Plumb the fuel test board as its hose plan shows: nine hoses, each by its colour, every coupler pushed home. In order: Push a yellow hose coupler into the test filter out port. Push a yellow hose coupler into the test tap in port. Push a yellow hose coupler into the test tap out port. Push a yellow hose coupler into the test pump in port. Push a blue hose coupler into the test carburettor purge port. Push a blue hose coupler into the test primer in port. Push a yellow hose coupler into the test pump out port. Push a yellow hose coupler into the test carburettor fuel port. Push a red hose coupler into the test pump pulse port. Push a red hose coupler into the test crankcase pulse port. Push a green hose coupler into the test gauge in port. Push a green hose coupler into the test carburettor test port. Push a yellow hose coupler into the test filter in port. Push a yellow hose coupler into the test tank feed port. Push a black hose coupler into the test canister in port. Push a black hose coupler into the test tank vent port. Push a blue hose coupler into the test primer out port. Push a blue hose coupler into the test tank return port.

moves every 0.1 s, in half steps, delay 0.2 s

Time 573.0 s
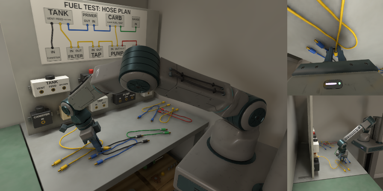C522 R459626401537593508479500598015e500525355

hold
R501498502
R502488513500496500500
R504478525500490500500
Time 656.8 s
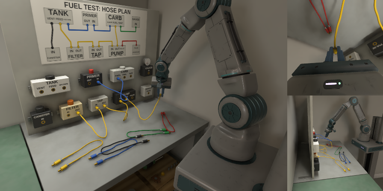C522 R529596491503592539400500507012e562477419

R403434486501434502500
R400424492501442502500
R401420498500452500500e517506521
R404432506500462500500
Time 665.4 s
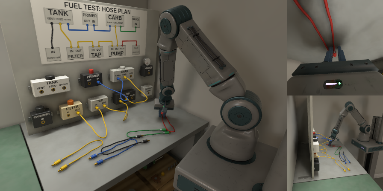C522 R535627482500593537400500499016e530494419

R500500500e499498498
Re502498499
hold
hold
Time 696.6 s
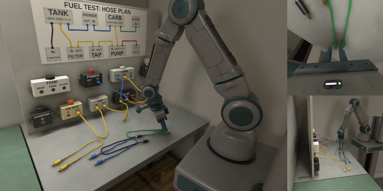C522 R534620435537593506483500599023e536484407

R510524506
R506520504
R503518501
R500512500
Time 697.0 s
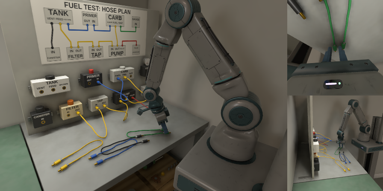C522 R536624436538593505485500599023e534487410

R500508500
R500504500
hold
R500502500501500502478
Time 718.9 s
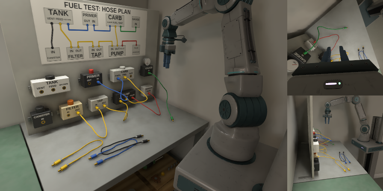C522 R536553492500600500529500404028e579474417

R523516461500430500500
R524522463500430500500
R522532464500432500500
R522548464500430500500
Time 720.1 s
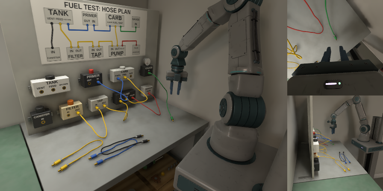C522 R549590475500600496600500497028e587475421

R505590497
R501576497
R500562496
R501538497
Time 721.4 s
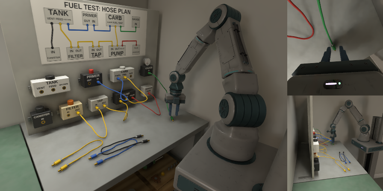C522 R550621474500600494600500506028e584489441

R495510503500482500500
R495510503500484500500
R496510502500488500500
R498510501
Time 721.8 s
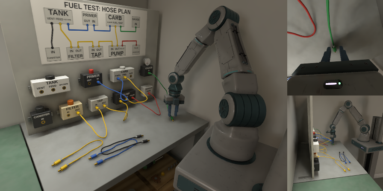C522 R549623475501600495598500519028e583491443

R500510500
R500510500
R500510500
R500508500
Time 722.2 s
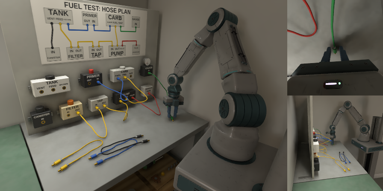C522 R549625475501600495597500524028e583492445

hold
hold
hold
R500498500500500500472
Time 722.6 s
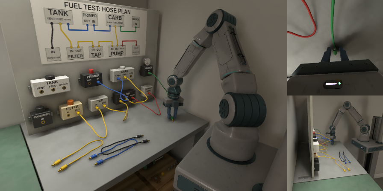C522 R549626475501600495597500524028e582493446

hold
hold
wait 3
R500472500
R503444496500502500500
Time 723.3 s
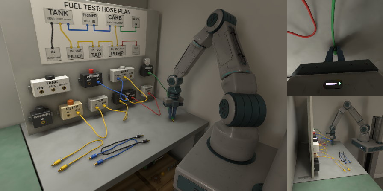C522 R549626475501600495597500524013e582493445

R512424480500508500500
R526426458496518500500
R540432433491528500500
R550438412488538499500
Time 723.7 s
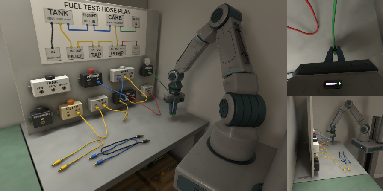C522 R550617474501600495598500522013e585487439

R539440400487548500500
R517438395485556501500
R480440403484562504500
R448444410484566504500
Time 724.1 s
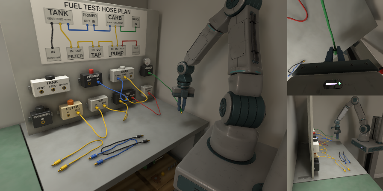C522 R558604458499599489600500497013e590475421

R422448421485568505500
R407450430488568508500
R403452450491568509500
R406456469491568509500
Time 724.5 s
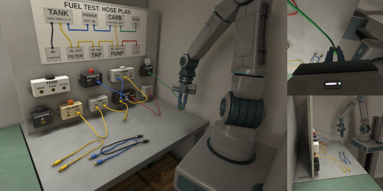C522 R550592440491598482589500454013e586468402

R412460499491568509500
R418464523494568510500
R425466551496568509500
R432468570497570508500
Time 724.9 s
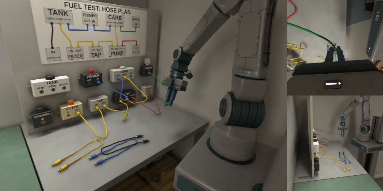C522 R532584434478596484559500419013e582466391

R439470591499568507500
R443474605500568509500
R447476616502566508500
R451478621501566506500
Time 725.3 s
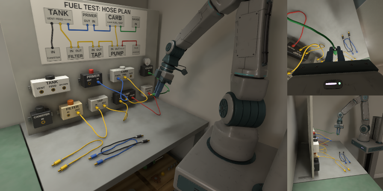C522 R518577447468595495515500401013e581467396

R452478623501566506500
R452478623503566505500
R452476623504566504500
R452478618504564504500
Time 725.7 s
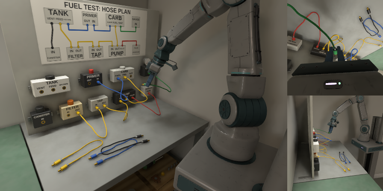C522 R508573470465593510470499405013e578470408

R451490603504556504500
R452504582504544503500
R455518549504526503500
R465528520503510501500
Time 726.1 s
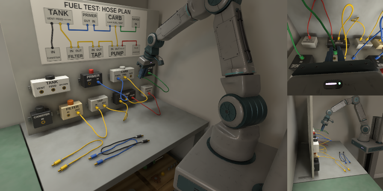C522 R498569493471592526433499426013e567476418

R481522503
R493510499
hold
hold
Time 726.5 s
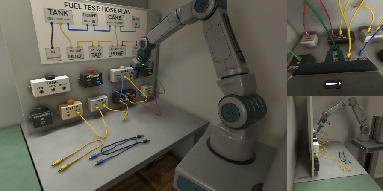C522 R491574499473591530425500434013e560480423

hold
R498500501496500496500
R497498504492500493500
R497498504492500493500
hold
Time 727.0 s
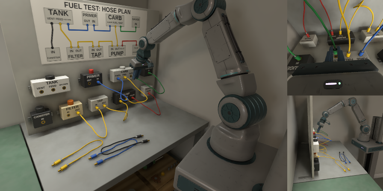C522 R490574499475592529425500434013e559481423

hold
hold
hold
R499502503
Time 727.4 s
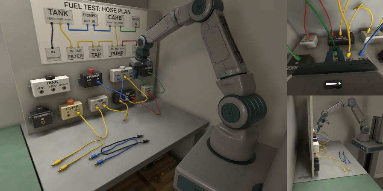C522 R490574500477594527425500434013e558482425

R496502504
R493502508
R491500509
R491500509
R491500509
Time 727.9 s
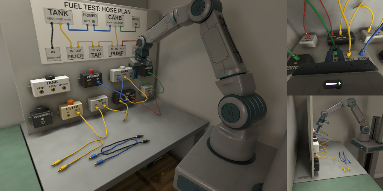C522 R489574501477594527425500434013e557483425

R492500511
R490500512
R488502513
R487502513
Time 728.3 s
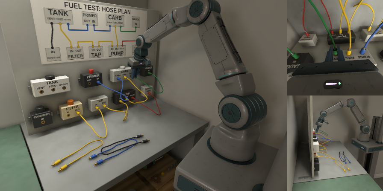C522 R488574502477594526425500434013e556484427

R487502513
R486502516
R483502520
R479502522
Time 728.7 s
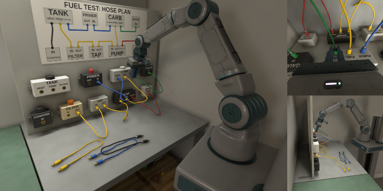C522 R487574503478594526425500434013e555485428

R483502520
R497502504501500502500
R497502504504500503500
hold
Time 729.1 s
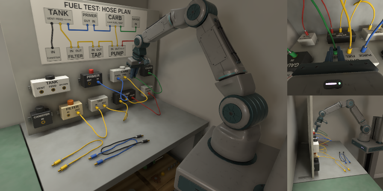C522 R487574504478594525425500434013e554486429

hold
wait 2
R498500501501500502500
R500500500
hold
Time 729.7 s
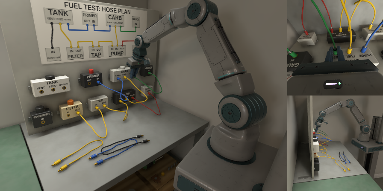C522 R487574504478594526425500434013e555485428

R502500499
hold
hold
R502500499500500500516
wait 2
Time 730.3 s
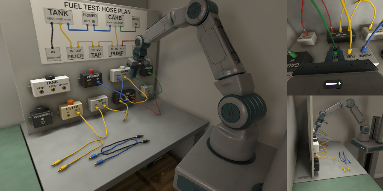C522 R487574504477594527425500434013e555485428

hold
R504490494
R513470482
R528450466
R538440456
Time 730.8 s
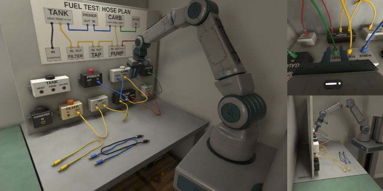C522 R487573504477594527425500434029e556485427

R536450437500496500500
R526466413499486498500
R496492394496474496500
R460514390495464494500
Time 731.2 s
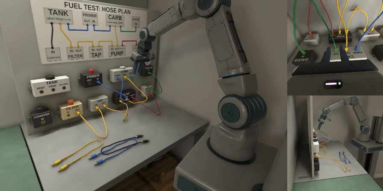C522 R493563495476593527425500433029e562477418

R433532393494458492500
R423538396494456492500
R423538396496454493500
R425540395497452495500
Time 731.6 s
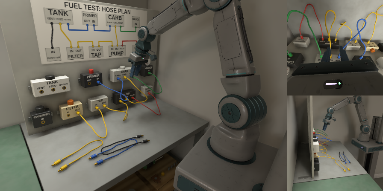C522 R488564474475595519442501419029e564473410

R425542396498450496500
R425544396500450500500
R426546398499448503500
R428548397500446504500
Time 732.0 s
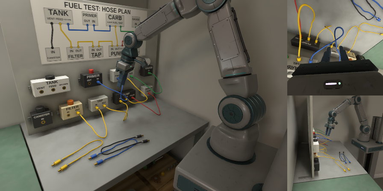C522 R473572453474596508471501404029e557475411

R427550400499444507500
R429552399499444507500
R430556401497446508500
R433562402497448508500e439554535
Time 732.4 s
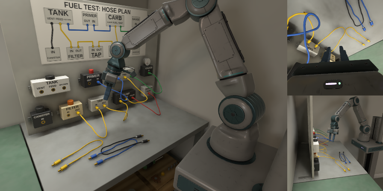C522 R458582432470595498508501400029e549480414

R434568405498448505500
R438572408497448504500
R440578412497450504500
R443582412497452504500
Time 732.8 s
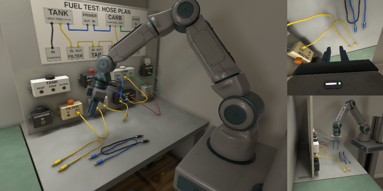C522 R445594413469594485544500410029e537490420

R446584415499454503500
R446582415499456503500
R453570425499466503500
R464550437498480501500
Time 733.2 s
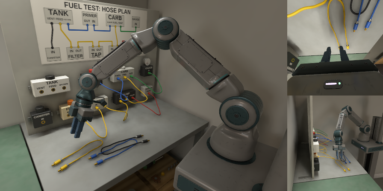C522 R433610395475593474572500430029e521507423

R477528458
R490512480
R498502496
R501498502501500502500
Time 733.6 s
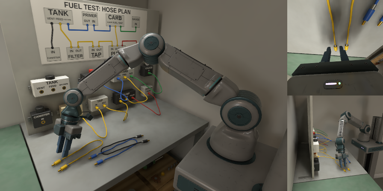C522 R426621382479593469583499444029e510520419

hold
R500500500
hold
R498506496
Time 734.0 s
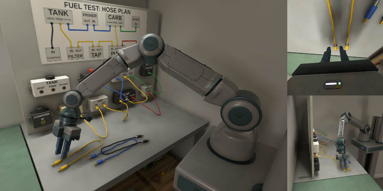C522 R425622381479593470583500443029e510520419

R496514491
R494520487
R493520490
R495516494
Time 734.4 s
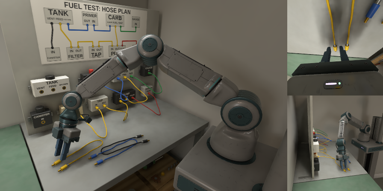C522 R425623380479593470582500443029e509520418

R499514498
R502510499
R502508499
R500504500
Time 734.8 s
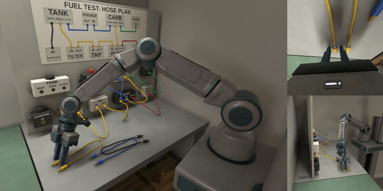C522 R424627379479593470582500443029e507523417

hold
R500500500497498499472
hold
R498500501500500500500
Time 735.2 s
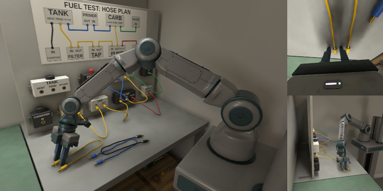C522 R424627379479593469582500443029e507524417

hold
R500500500
hold
hold
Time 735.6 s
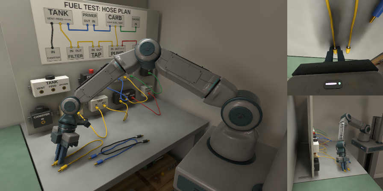C522 R424627379479593469583500444012e507524417

R500474500
R501444502500502500500
R503422510500516500500
R506422521500532500500
R508432534500550500500
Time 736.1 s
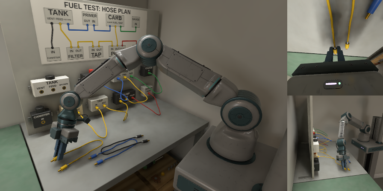C522 R424620379478593469582500443012e508521417

R506444544500562500500
R502460553500568500500
R497470560500568500500
R490480570500568500500
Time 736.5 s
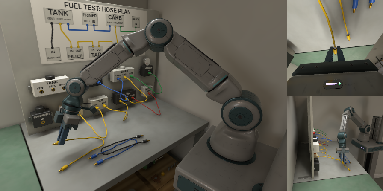C522 R425608387469593479556500417012e515507413

R487484576500568500500
R483488578500568500500
R482490576500568500500
R484494571500568500500
